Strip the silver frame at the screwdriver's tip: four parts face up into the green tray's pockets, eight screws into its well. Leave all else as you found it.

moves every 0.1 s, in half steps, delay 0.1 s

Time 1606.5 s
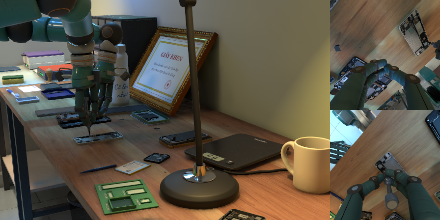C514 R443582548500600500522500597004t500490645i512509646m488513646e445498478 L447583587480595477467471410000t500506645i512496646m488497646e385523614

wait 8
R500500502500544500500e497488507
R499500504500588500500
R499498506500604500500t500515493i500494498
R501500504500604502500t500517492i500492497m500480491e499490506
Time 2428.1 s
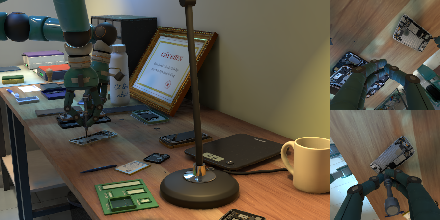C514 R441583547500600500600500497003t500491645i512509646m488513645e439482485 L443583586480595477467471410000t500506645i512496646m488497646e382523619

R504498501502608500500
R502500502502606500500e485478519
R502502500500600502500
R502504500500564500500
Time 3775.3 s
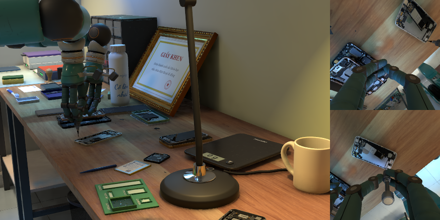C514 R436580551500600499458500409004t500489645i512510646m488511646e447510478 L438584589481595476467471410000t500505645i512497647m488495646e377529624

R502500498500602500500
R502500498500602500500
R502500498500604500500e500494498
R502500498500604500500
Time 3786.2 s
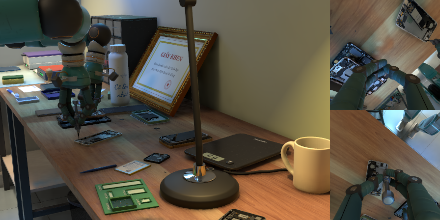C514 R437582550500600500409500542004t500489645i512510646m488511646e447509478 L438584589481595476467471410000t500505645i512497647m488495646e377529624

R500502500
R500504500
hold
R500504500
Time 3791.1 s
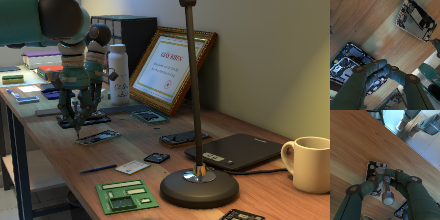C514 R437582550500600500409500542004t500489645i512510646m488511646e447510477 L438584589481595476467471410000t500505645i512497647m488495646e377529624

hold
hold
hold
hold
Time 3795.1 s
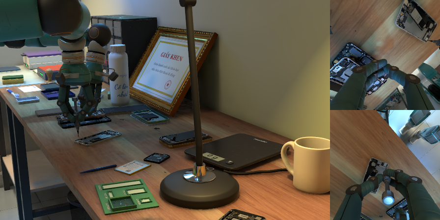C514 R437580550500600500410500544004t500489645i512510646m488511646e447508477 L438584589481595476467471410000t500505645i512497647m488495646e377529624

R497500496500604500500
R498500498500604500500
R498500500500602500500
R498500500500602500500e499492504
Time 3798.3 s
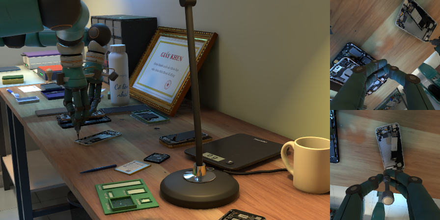C514 R436583551500600499564499423004t500489645i512510646m488511646e446505480 L438584589481595476467471410000t500505645i512497647m488495646e377529624

hold
hold
hold
hold
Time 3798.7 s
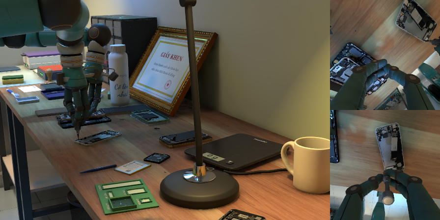C514 R436583551500600499564499423004t500489645i512510646m488511646e446505480 L438584589481595476467471410000t500505645i512497647m488495646e377529624

hold
hold
R500500498
R500496498
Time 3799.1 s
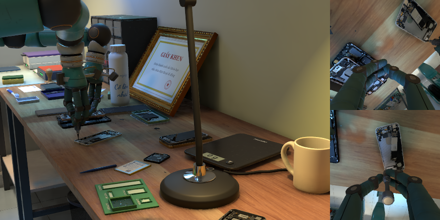C514 R436582551500600499564499423004t500489645i512510646m488511646e446505480 L438584589481595476467471410000t500505645i512497647m488495646e377529624

R502494500
R502496500
R500500500
R500504500
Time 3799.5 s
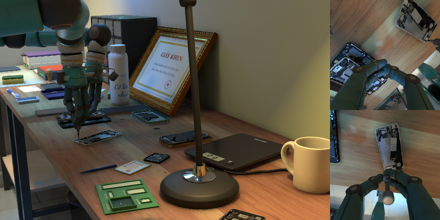C514 R436582551500600499564499423004t500489645i512510646m488511646e446504480 L438584589481595476467471410000t500505645i512497647m488495646e377529624

R500504500
R500504500
R500504500
R500504500
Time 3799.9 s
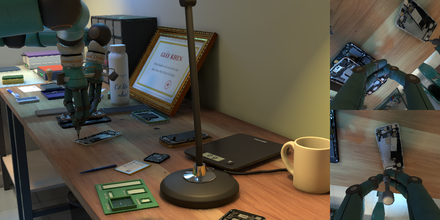C514 R436583551500600499564499423004t500489645i512510646m488511646e446505480 L438584589481595476467471410000t500505645i512497647m488495646e377529624

hold
hold
hold
hold
hold
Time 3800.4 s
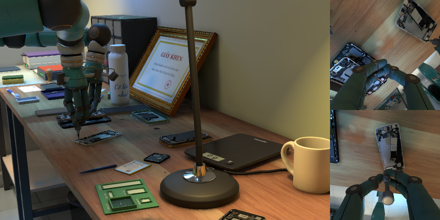C514 R436583551500600499564499423004t500489645i512510646m488511646e446505480 L438584589481595476467471410000t500505645i512497647m488495646e377529624

hold
hold
hold
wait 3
R500500498
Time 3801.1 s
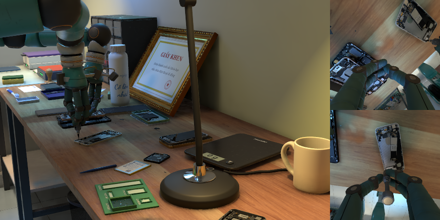C514 R436583551500600499564499423004t500489645i512510646m488511646e446505480 L438584589481595476467471410000t500505645i512497647m488495646e377529624

R500496498
R500496500
hold
hold
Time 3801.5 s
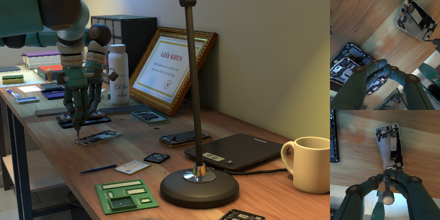C514 R436582551500600499564499423004t500489645i512510646m488511646e446505480 L438584589481595476467471410000t500505645i512497647m488495646e377529624

R500502500
R500504500
R500506500
R500504500
R500504500
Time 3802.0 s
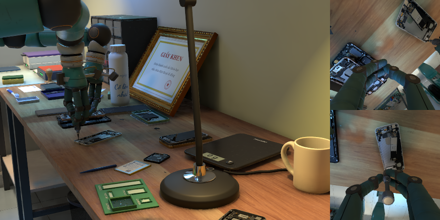C514 R436583551500600499564499423004t500489645i512510646m488511646e446505480 L438584589481595476467471410000t500505645i512497647m488495646e377529624

hold
hold
hold
hold
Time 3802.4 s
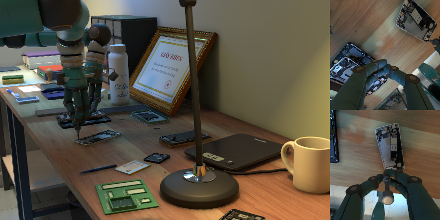C514 R436583551500600499564499423004t500489645i512510646m488511646e446505480 L438584589481595476467471410000t500505645i512497647m488495646e377529624

hold
hold
hold
hold
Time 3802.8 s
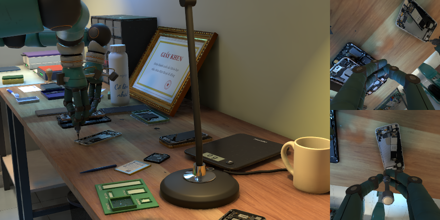C514 R436583551500600499564499423004t500489645i512510646m488511646e446505480 L438584589481595476467471410000t500505645i512497647m488495646e377529624

hold
hold
hold
hold
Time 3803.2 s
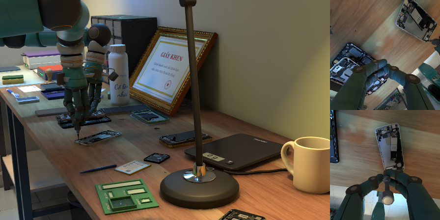C514 R436583551500600499564499423004t500489645i512510646m488511646e446505480 L438584589481595476467471410000t500505645i512497647m488495646e377529624

R500500498
R500496498
R500496500
hold
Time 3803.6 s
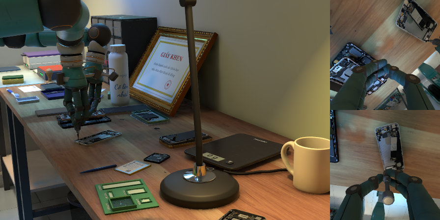C514 R436582551500600499564499423004t500489645i512510646m488511646e446505480 L438584589481595476467471410000t500505645i512497647m488495646e377529624

hold
R500502500
R500504500
R500506500
R500504500
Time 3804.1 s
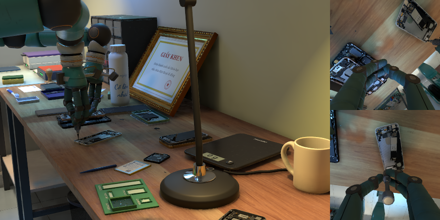C514 R436582551500600499564499423004t500489645i512510646m488511646e446505480 L438584589481595476467471410000t500505645i512497647m488495646e377529624

R500506500
hold
hold
R500504498
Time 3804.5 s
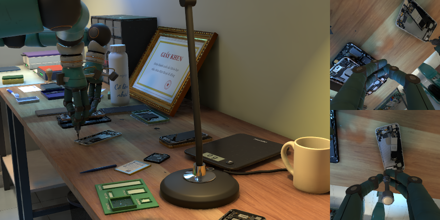C514 R436583551500600499564499423004t500489645i512510646m488511646e446505480 L438584589481595476467471410000t500505645i512497647m488495646e377529624

hold
hold
hold
hold
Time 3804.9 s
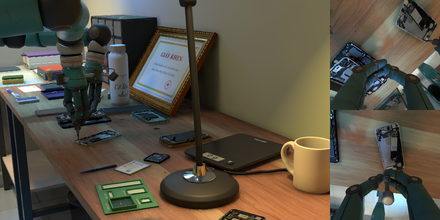C514 R436583551500600499564499423004t500489645i512510646m488511646e446505480 L438584589481595476467471410000t500505645i512497647m488495646e377529624

hold
hold
hold
hold
hold
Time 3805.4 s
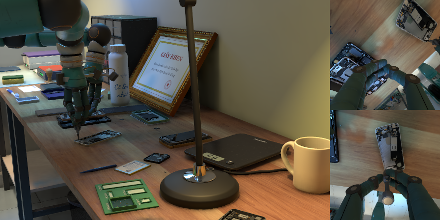C514 R436583551500600499564499423004t500489645i512510646m488511646e446505480 L438584589481595476467471410000t500505645i512497647m488495646e377529624

R500500500
R500496500
R500494500
hold
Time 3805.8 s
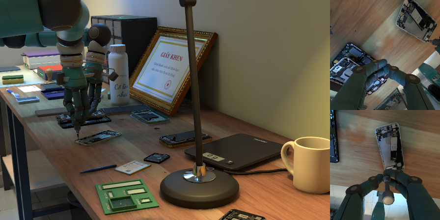C514 R436582551500600499564499423004t500489645i512510646m488511646e446505480 L438584589481595476467471410000t500505645i512497647m488495646e377529624

R500500498
R500504500
R500506500
R500504500
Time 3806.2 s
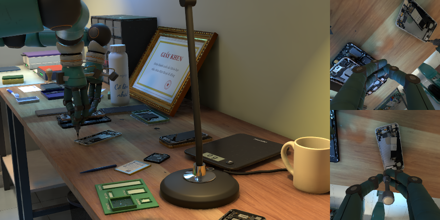C514 R436582551500600499564499423004t500489645i512510646m488511646e446505480 L438584589481595476467471410000t500505645i512497647m488495646e377529624

R500504500
hold
hold
R500504498500472500500
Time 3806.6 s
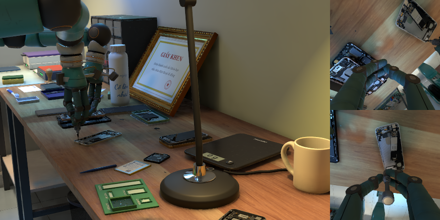C514 R436583551500600499564499423004t500489645i512510646m488511646e446505480 L438584589481595476467471410000t500505645i512497647m488495646e377529624

R500504498500440500500e500500500
R497504496500416502500
R497504496500402502500
R499504496500396500500e501506496
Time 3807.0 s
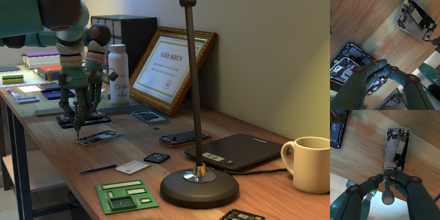C514 R435583551500600500587500451004t500489645i512510646m488511646e446505479 L438584589481595476467471410000t500505645i512497647m488495646e377529624

R499504496500394500500
R499504496498394500500e500502500
R499504496498396500500
R499504496498396500500
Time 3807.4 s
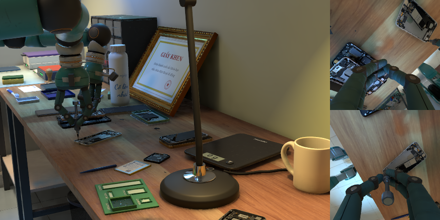C514 R435582550500600500594500534004t500489645i512510646m488511646e447506478 L438584589481595476467471410000t500505645i512497647m488495646e377529624

R499504496500402500500e500502500
R500504498500438500500
R500504498498476500500
hold
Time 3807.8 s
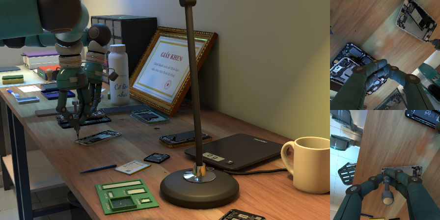C514 R435583550500600500562500578004t500489645i512510646m488511646e447506478 L438584589481595476467471410000t500505645i512497647m488495646e377529624

hold
R500504498500470502500
R502504498500438502500
R502504498498414500500
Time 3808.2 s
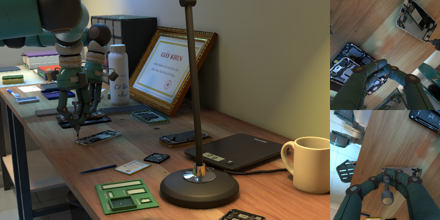C514 R435583549500600500549500587004t500489645i512510646m488511646e447507478 L438584589481595476467471410000t500505645i512497647m488495646e377529624

R504504497498402500500e500502500
R504504497498396500500
R504504499500396500500
R502506500500394500500e500504502
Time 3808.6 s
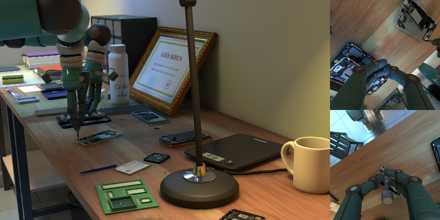C514 R436583549500600500490500600004t500489645i512510646m488511646e447507477 L438584589481595476467471410000t500505645i512497647m488495646e377529624

R504506499498394500500
R502504500498396500500
R502504500498402500500
R502506500498436500500
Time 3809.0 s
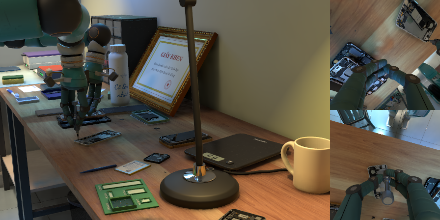C514 R436582549500600500424500565004t500489645i512510646m488511646e447508477 L438584589481595476467471410000t500505645i512497647m488495646e377529624

Ri500485493
hold
hold
hold
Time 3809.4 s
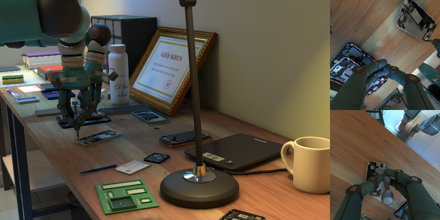C514 R437583550500600500409500542004t500489645i512510646m488511646e447509477 L438584589481595476467471410000t500505645i512497647m488495646e377529624

hold
hold
hold
hold
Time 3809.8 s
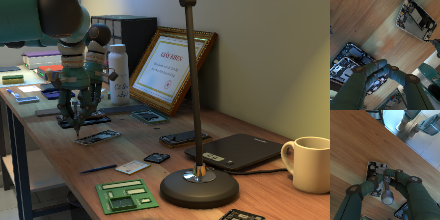C514 R437583550500600500409500542004t500489645i512510646m488511646e447509477 L438584589481595476467471410000t500505645i512497647m488495646e377529624

hold
hold
hold
hold
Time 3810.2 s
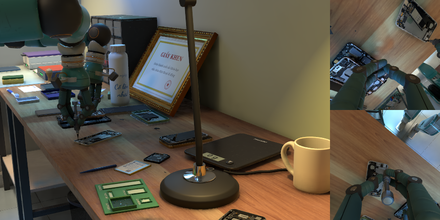C514 R437583550500600500409500542004t500489645i512510646m488511646e447509477 L438584589481595476467471410000t500505645i512497647m488495646e377529624

hold
R500504500500470500500e500498500
R500504500500438500500
R502504502498416500500
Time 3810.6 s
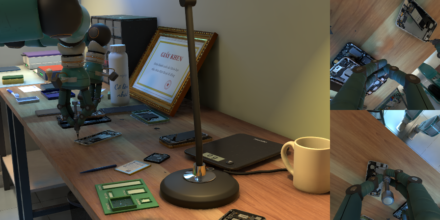C514 R437582550500600500404500528004t500489645i512510646m488511646e447508477 L438584589481595476467471410000t500505645i512497647m488495646e377529624

R502504502498404500500e499498506
R500504502500396500500
R498504502500394500500
R498504502498396500500
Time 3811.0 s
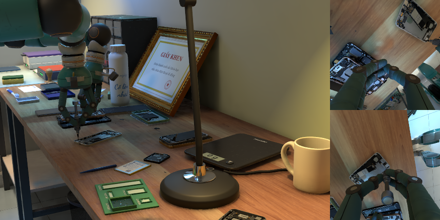C514 R437582550500600500409500459004t500489645i512510646m488511646e447509478 L438584589481595476467471410000t500505645i512497647m488495646e377529624

R498504502498396500500e499502508
R498504502500396500500
R498504502500402500500
R498504500500438500500
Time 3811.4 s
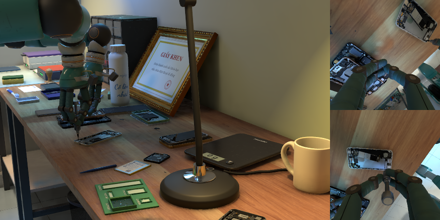C514 R436582551500600500461500408004t500489645i512510646m488511646e447509478 L438584589481595476467471410000t500505645i512497647m488495646e377529624

hold
R500504500498496500500
hold
hold
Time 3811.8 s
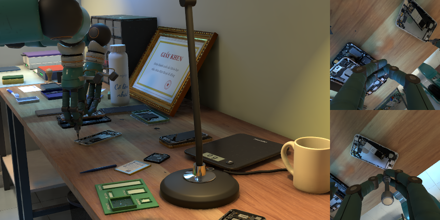C514 R436583551500600499479499402004t500489645i512510646m488511646e447510479 L438584589481595476467471410000t500505645i512497647m488495646e377529624

hold
hold
hold
hold
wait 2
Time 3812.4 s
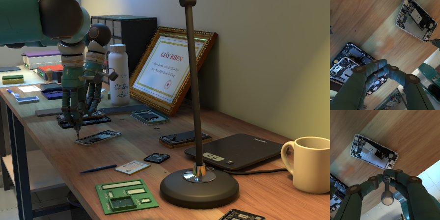C514 R436583551500600499479499402004t500489645i512510646m488511646e447510479 L438584589481595476467471410000t500505645i512497647m488495646e377529624

hold
hold
hold
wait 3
R500500498
